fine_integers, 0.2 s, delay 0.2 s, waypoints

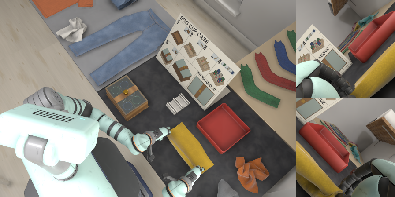R 408 -189 53, 37 1 -93, 93 2 37, 0, tips 14 38 102, 18 49 104, 4 47 103. L 401 30 53, 38 2 -93, -93 -2 -38, 0, tips 14 -37 102, 17 -48 104, 4 -48 104. Base. Camera 122 -228 1228, 24 36 -90, 82 -57 0
40838,-18864,5338,19931,20371,4000,0,1364,3795,10210,1808,4918,10431,382,4742,10350,40147,3000,5302,-20313,19809,-3797,0,1422,-3672,10187,1746,-4760,10375,394,-4818,10394,0,0,0

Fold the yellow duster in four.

40819,-18886,8666,20936,21443,2123,7,1436,4923,9706,1724,3940,10039,326,4502,10304,40175,3042,8599,-21349,20862,-2073,0,1493,-4720,9708,1741,-4027,10085,324,-4579,10328,26,87,-1
